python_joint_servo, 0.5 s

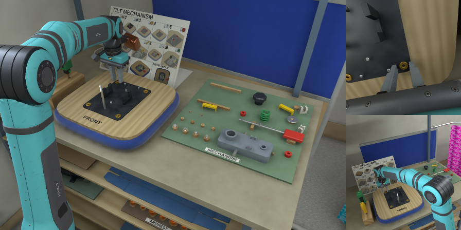R joints 23 9 98 0 73 21, 682 -262 79, 0 0 -100, 70 72 0, 27. Base. Camera -415 -235 739, 76 -18 -63, -25 -97 -1
arm.servo_j([0.401, 0.150, 1.714, 0.005, 1.276, 0.369])
arm.gripper.move(0.027)
base.move(0.000, 0.000, 0.000)

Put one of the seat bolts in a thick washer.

arm.servo_j([0.517, 0.081, 1.736, 0.006, 1.323, 0.253])
arm.gripper.move(0.026)
base.move(0.000, 0.000, 0.001)
